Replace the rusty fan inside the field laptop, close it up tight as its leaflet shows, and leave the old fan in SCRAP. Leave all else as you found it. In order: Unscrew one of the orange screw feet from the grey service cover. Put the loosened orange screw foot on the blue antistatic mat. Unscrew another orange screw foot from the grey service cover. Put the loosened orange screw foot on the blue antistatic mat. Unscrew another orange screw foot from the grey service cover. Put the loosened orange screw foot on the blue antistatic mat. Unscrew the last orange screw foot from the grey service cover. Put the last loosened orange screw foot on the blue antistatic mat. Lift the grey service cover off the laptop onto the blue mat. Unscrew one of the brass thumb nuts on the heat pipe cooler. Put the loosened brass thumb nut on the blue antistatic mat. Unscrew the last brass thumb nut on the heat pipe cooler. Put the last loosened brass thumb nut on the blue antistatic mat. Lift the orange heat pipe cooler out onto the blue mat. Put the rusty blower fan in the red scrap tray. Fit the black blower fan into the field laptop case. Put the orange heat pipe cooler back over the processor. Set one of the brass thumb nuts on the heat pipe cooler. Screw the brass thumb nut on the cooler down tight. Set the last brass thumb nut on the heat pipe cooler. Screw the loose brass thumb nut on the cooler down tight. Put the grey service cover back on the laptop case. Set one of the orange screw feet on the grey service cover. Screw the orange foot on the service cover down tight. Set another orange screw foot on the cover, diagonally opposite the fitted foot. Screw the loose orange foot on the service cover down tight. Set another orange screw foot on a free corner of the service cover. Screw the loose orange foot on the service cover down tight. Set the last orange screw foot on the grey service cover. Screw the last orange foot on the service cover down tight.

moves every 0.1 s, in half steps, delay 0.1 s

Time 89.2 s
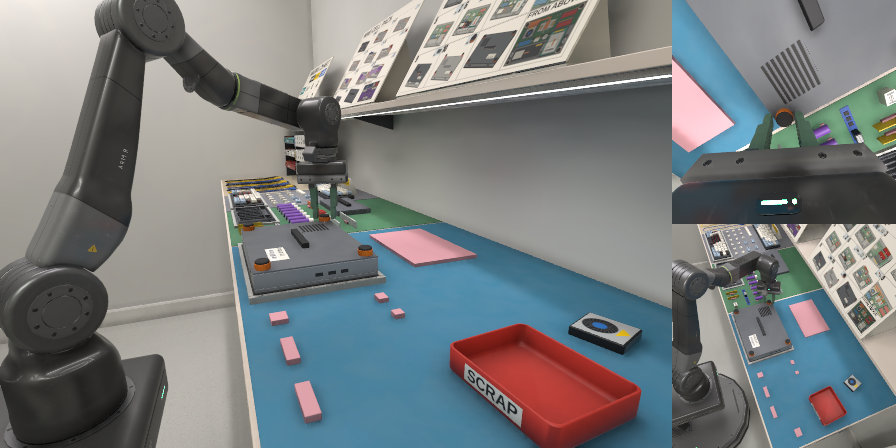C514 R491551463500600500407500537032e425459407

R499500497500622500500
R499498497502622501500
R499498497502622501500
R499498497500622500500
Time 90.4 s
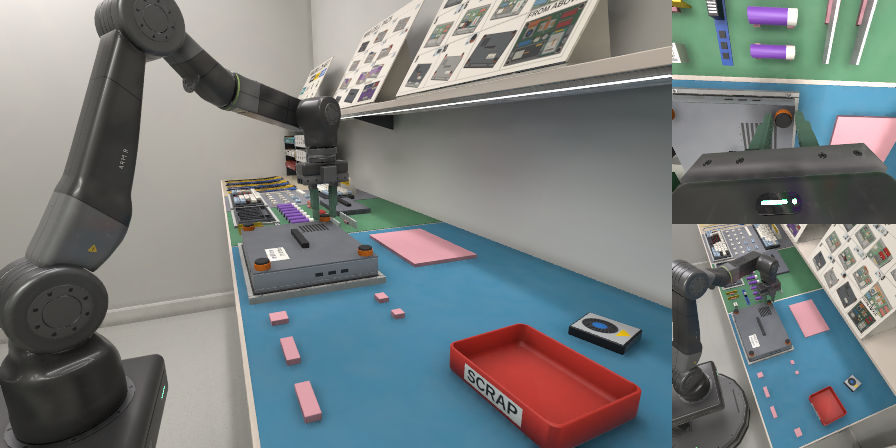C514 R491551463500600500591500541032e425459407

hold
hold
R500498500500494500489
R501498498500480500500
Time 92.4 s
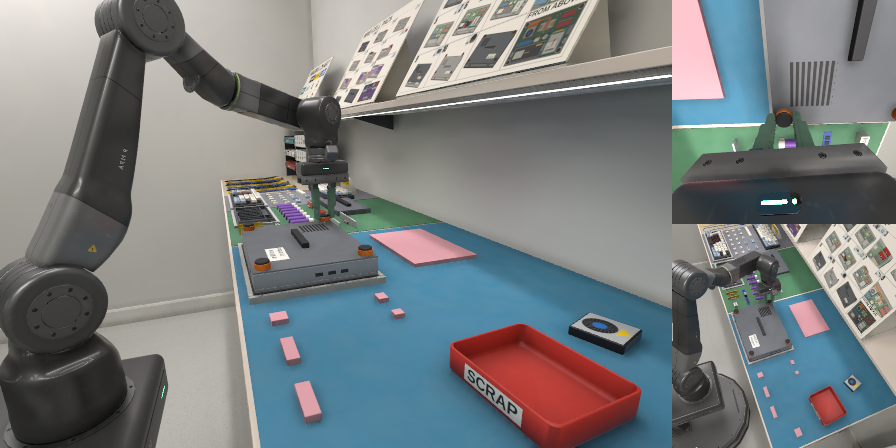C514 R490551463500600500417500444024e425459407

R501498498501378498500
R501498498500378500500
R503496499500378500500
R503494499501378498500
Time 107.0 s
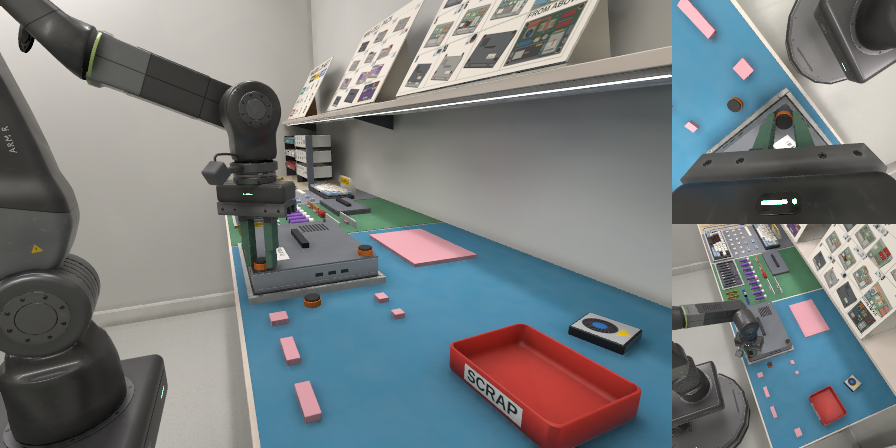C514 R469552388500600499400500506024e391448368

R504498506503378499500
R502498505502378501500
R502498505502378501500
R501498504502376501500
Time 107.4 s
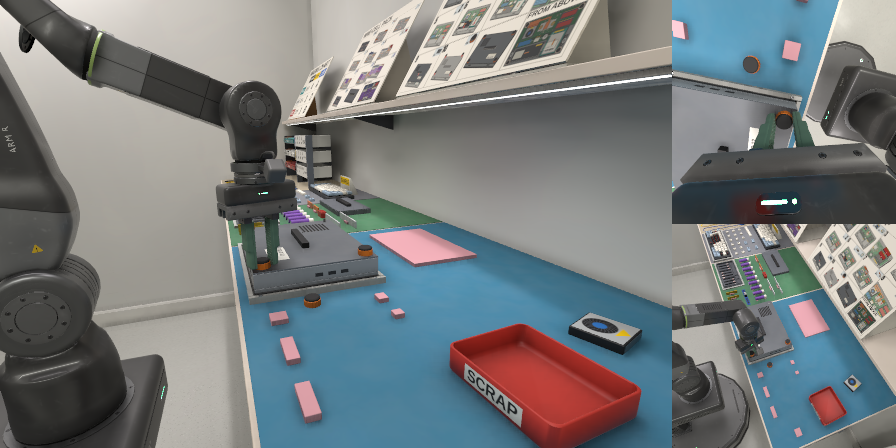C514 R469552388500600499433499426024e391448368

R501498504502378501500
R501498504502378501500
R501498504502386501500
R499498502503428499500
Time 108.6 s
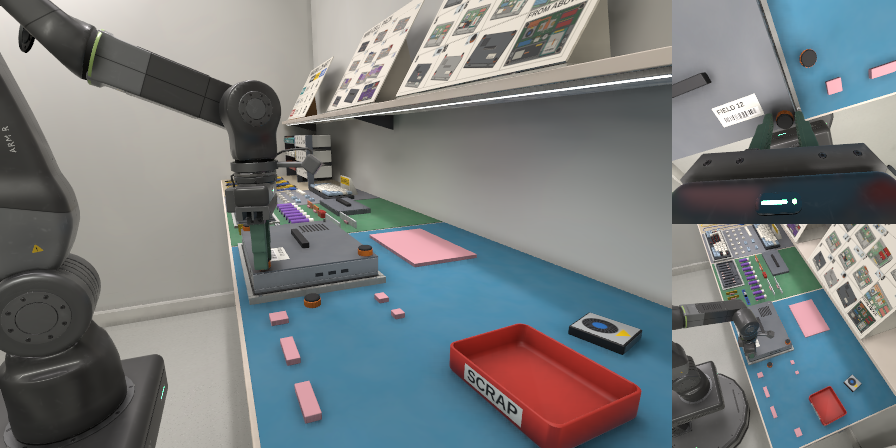C514 R469552389500600500486500401031e391448368

R500500500500622500500
R500500500500622500500
R500500500500622500500
R500500500500622500500
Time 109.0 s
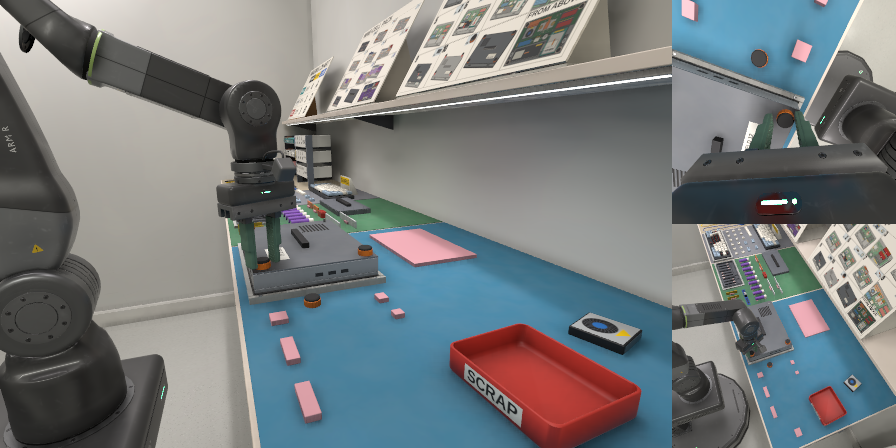C514 R469552389500600500414500449031e391448368

R500500500500622500500
R500500500500622500500
R500500500500622500500
R500500500500622500500
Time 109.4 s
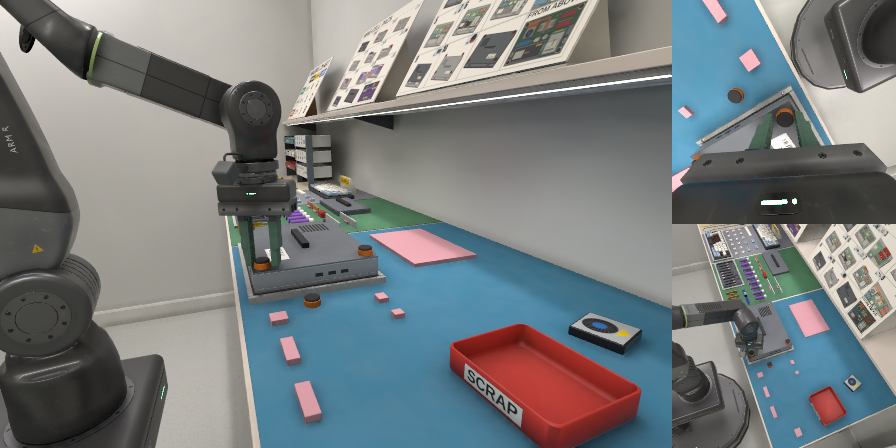C514 R469552389500600500407500535031e391448368

R498498499500622500500
R500500500500622500500
R500500500500622500500
R500500500502622501500
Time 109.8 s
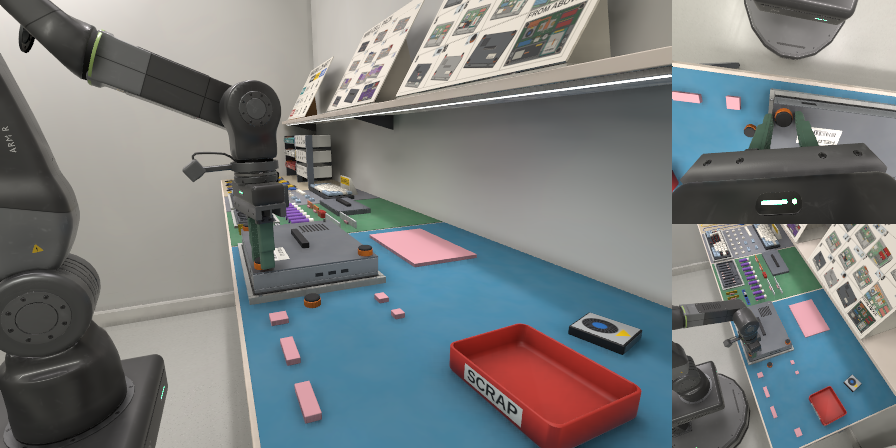C514 R469552389500600500469500595031e391448368

R500498500502622501500
R500500500500622500500
R500500500500622500500
R500500500500622500500
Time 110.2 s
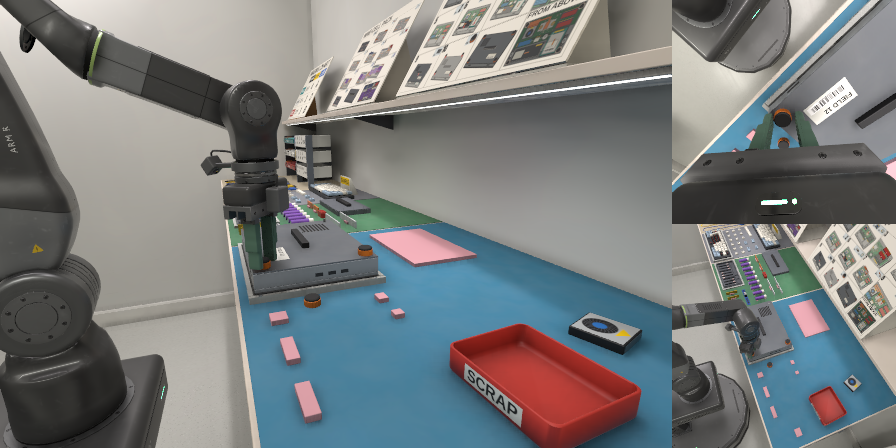C514 R469552389500600500555500583031e391448368

R500500500500622500500
R500500500500622500500
R500500500500622500500
R500500500500622500500
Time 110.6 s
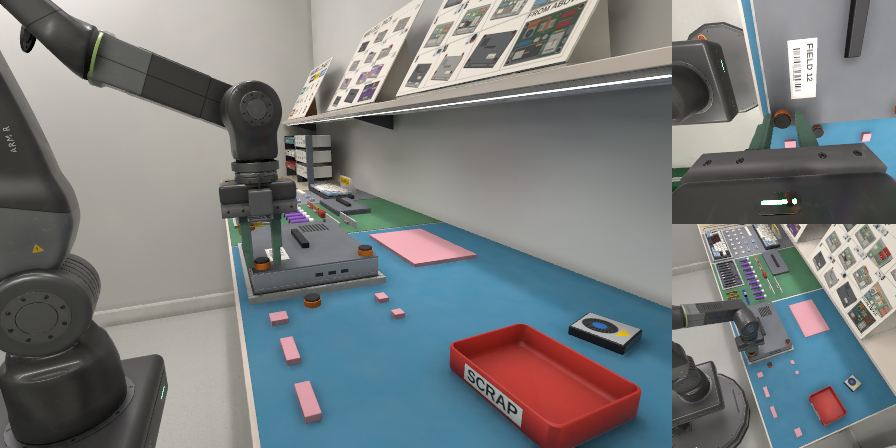C514 R469552389500600500600500509031e391448368

R500500500500622500500
R500498500500622500500
R498498499500614500500
R500500500500572500500
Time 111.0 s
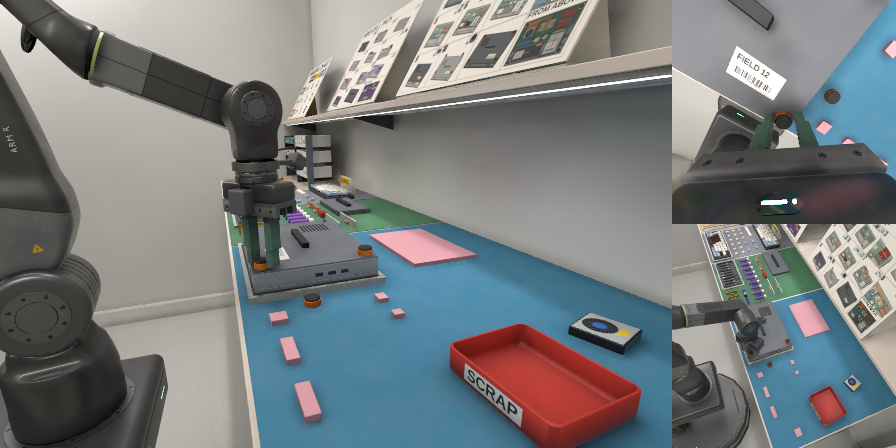C514 R469552389500600500571500429031e391448368

R500500500500526500500
hold
hold
R500500500500494500489
R500500500500480500500
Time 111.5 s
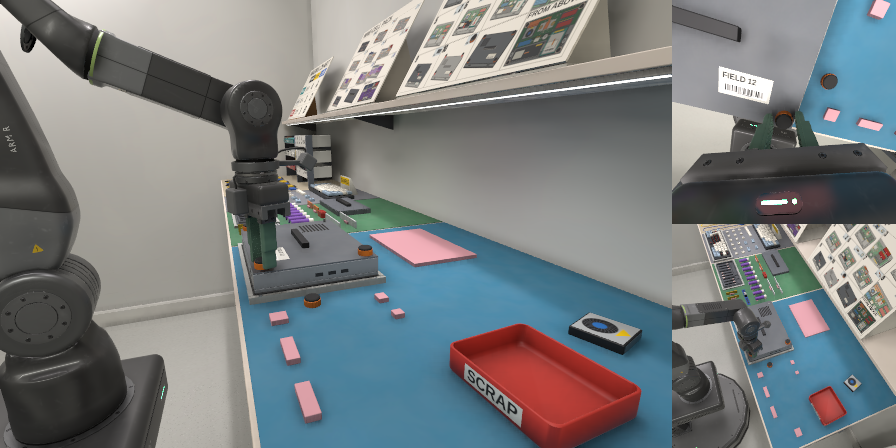C514 R469552389500600500562500422031e391448368

R500500500500442500500
R500500500500402500500
R500500500500382500500
R501500498501378498500
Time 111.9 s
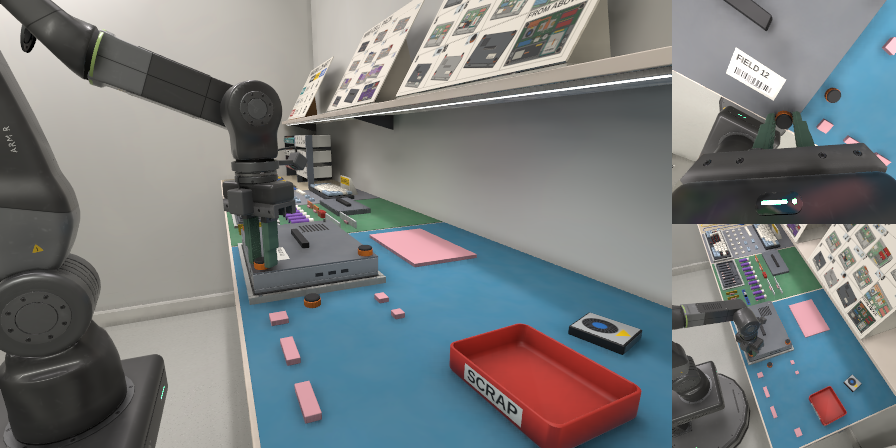C514 R469552389500600500593500462025e391448368

R501500498501378498500
R503500499500378500500
R503500499500378500500
R504500499500378500500
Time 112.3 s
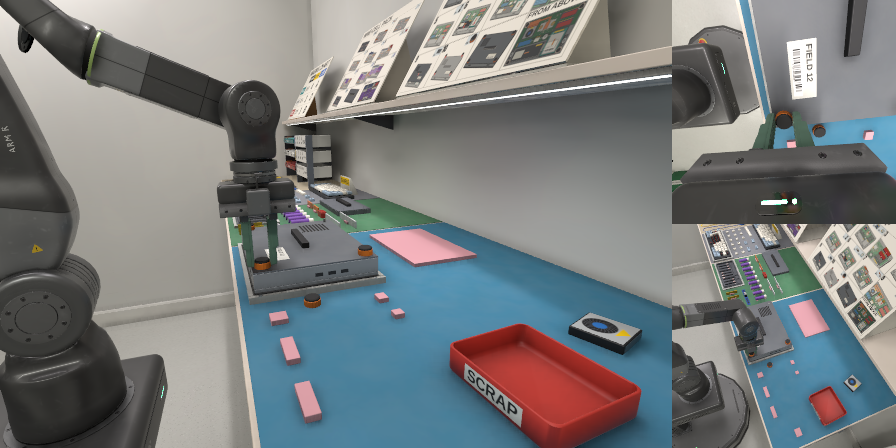C514 R468552389500600500588500548024e391448368

R504500499501378498500
R504500499501376498500
R506500500501376498500
R506500500501378498500
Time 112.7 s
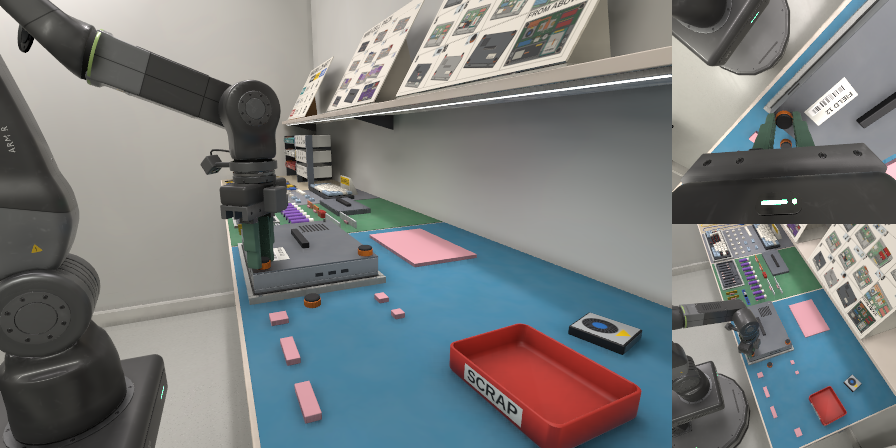C514 R468552389499600500517500599024e391448368

R506500502501378498500
R506500502501378498500
R505500504501378498500
R505500504501378498500
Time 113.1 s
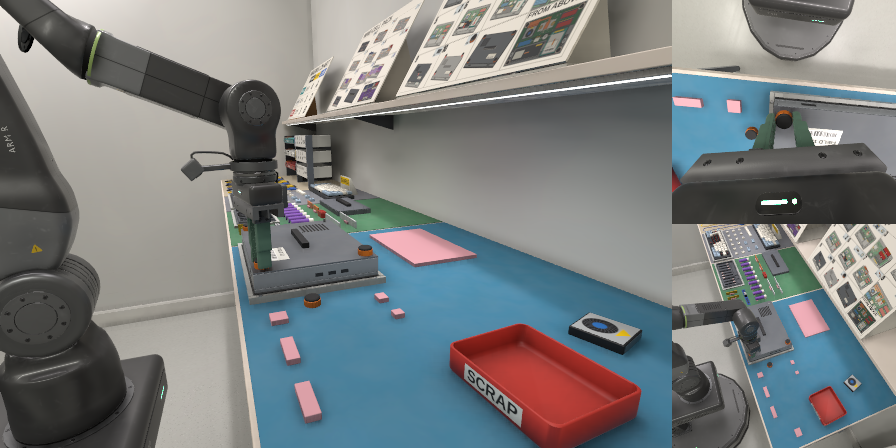C514 R468552388499600499434500575024e391448368

R505500504503378499500
R503500503503376499500
R503500503502376501500
R502500505500378500500
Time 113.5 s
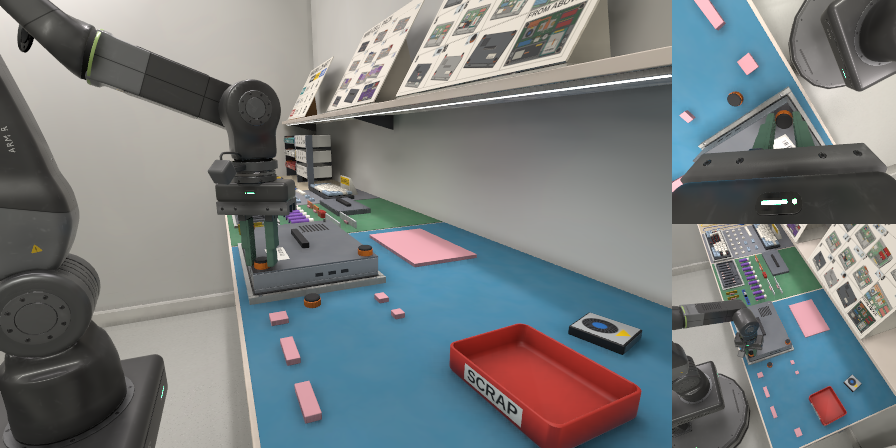C514 R469552388500600500400500494024e391448368

R502500505501378498500
R501498504503378499500
R501498504502378501500
R501498504502378501500
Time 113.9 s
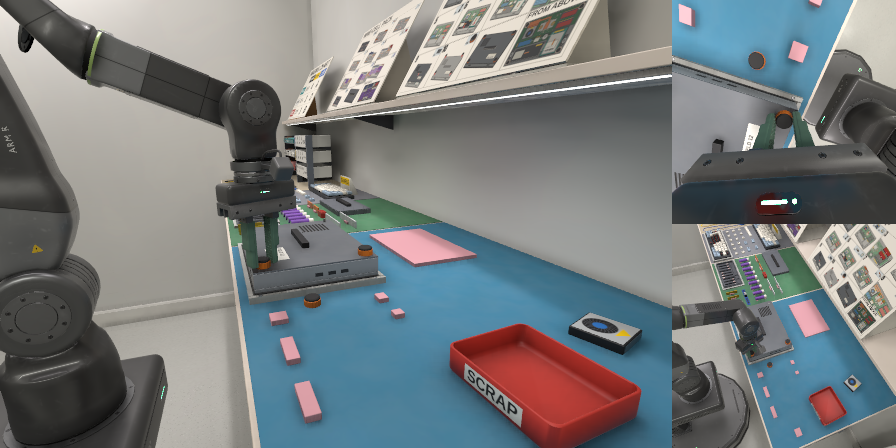C514 R469552388500600499442500419024e391448368

R501498504502378501500
R499498502502386501500
R499498502502426501500
hold
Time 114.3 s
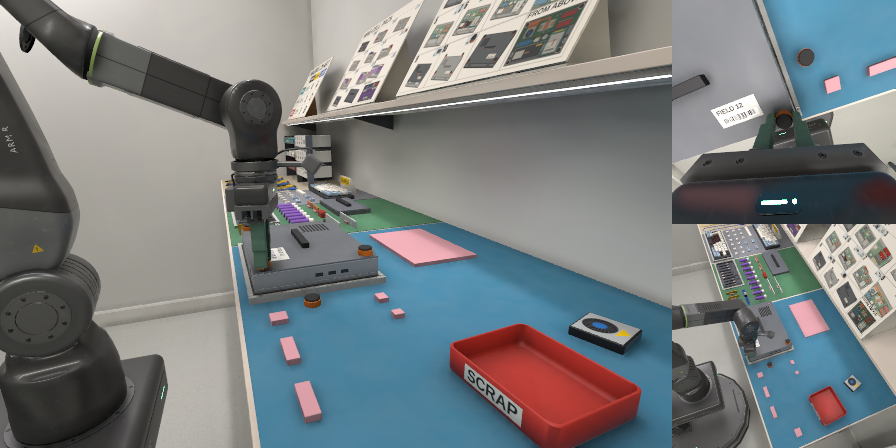C514 R469552389500600500521500402024e391448368

hold
R499500502500500500500
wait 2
R499500502500506500510
R499500502500520500507
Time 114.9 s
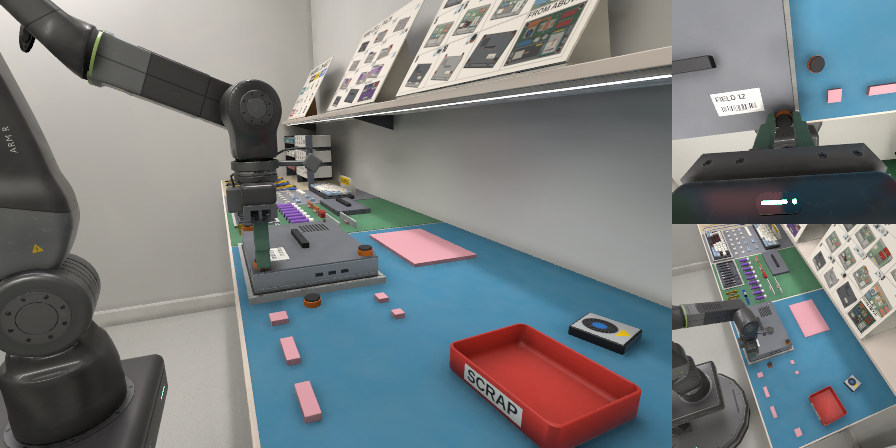C514 R469552389500600500526500403024e391448368

R499500502502558501500
R499500502501598498500
R500498500500618500500
R500498500500622500500
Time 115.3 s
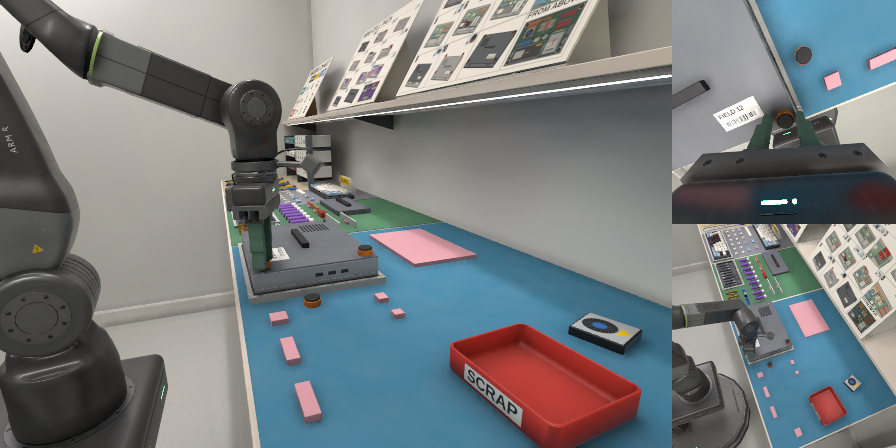C514 R469552389500600500475500403031e391448368

R501500498500622500500
R500502500500622500500
R500500500500622500500
R500500500500622500500
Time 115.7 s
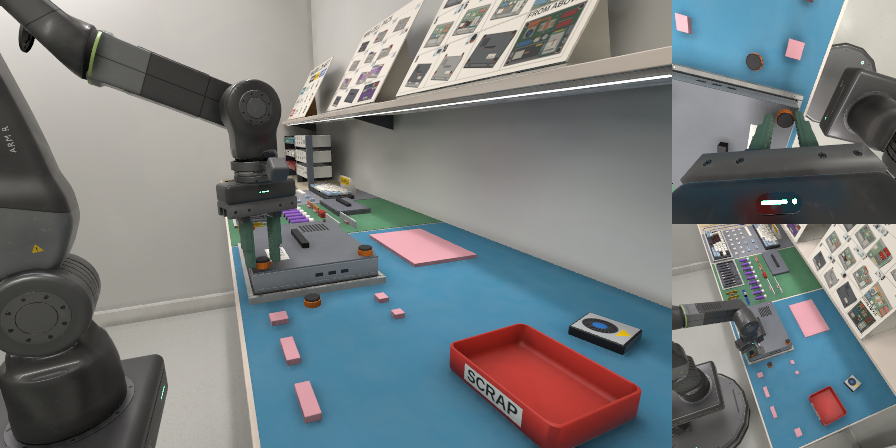C514 R469552389500600500409500459031e391448368

R498500499500622500500
R498500499500622500500
R500500500500622500500
R500500500500622500500
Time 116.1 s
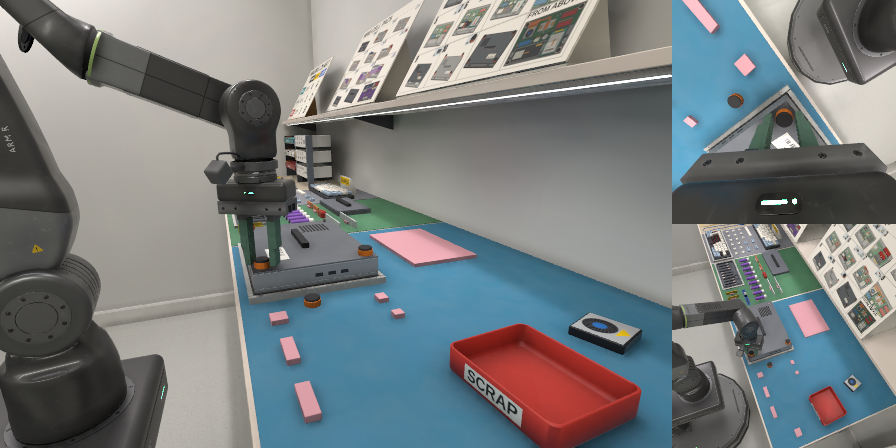C514 R469552389500600500411500546031e391448368

R500500500500622500500
R500500500500622500500
R500500500500622500500
R500498500500622500500
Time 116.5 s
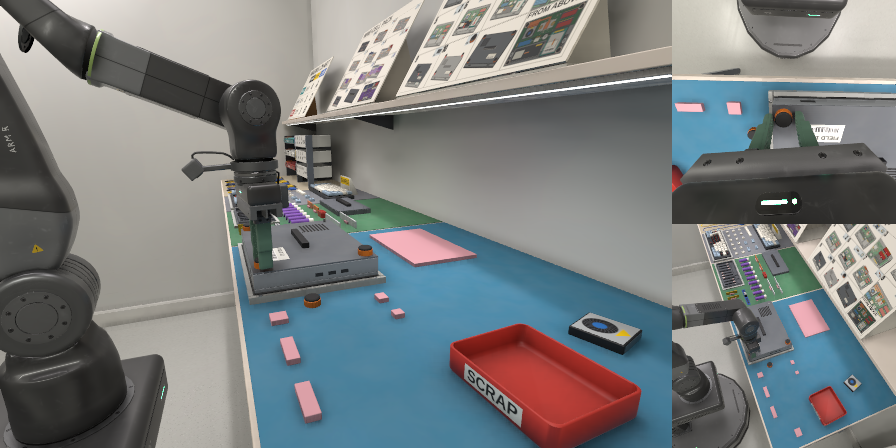C514 R469552389500600500480500598031e391448368

R500498500500622500500
R500500500500622500500
R500500500500622500500
R500500500501622498500
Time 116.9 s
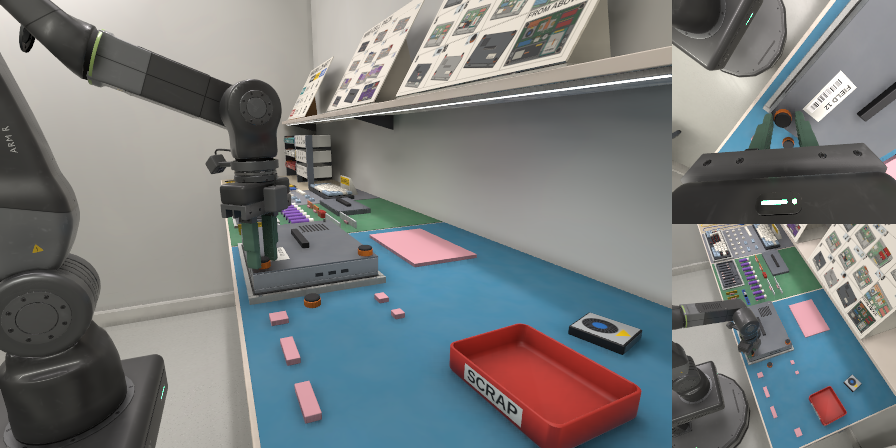C514 R469552389500600500564500577031e391448368

R500500500501622498500
R500500500500622500500
R500500500502622501500
R500500500500622500500
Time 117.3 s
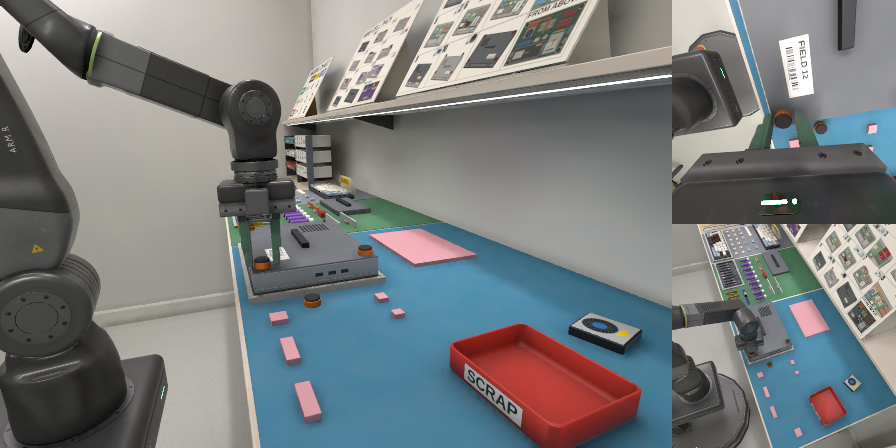C514 R469552389500600500600500498031e391448368

R498500499500622500500
R500500500500614500500
R500500500500572500500
R500498500500528500500
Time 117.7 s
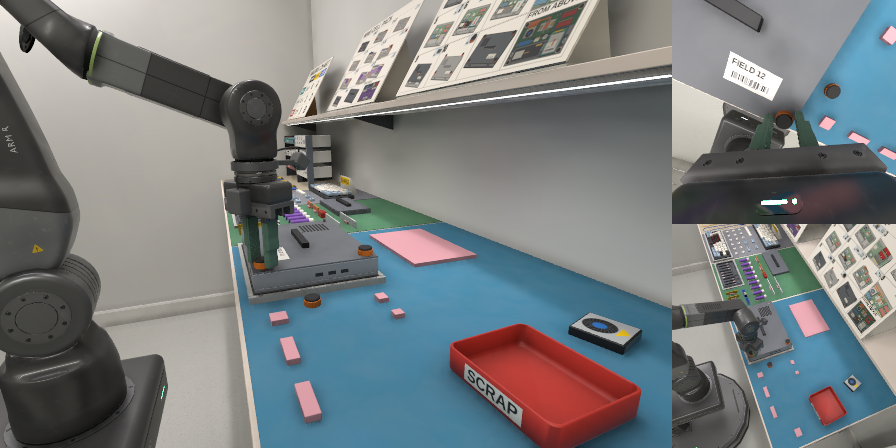C514 R469552389500600500566500424031e391448368

hold
R500500500
R500500500500498500489
R500500500500492500500
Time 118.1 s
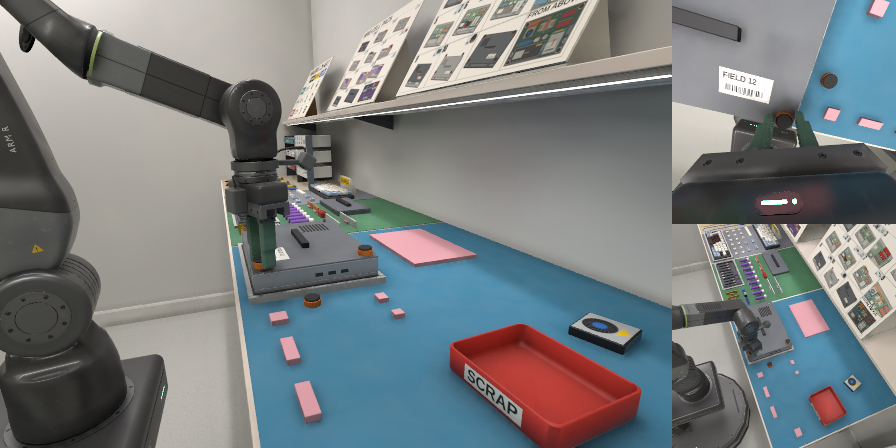C514 R469552389500600500562500421031e391448368

R500500500500480500500
R500500500500442500500
R500500500500402500500
R500500500500382500500
